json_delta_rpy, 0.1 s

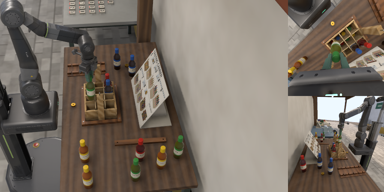R 380 -5 281, 0 0 -100, 55 83 0, 25. Base. Camera 438 -1366 1500, 13 69 -71, 99 -14 4

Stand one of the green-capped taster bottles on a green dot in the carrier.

{"arm": {"position": {"x": 21.6, "y": -5.1, "z": 1.4}, "grip": 0.00}}
